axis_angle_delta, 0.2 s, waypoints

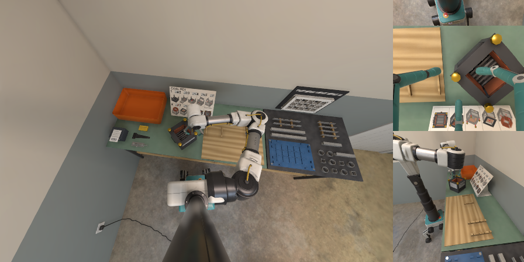R 423 -15 1049, 0 1 -100, 66 75 1, 79, tips 0 -46 199, 40 23 199, -39 23 199. Base. Camera 36 -9 1983, 39 -2 -92, -7 -100 0

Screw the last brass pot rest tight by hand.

position: 2.5 -7.1 1.8; rotation: -0.98 0.19 -0.08 0.4; gripper: 7.9; thumb: 0.0 0.0 0.0; index: 0.0 0.0 0.0; middle: 0.0 0.0 0.0
base: 0.0 0.0 0.0
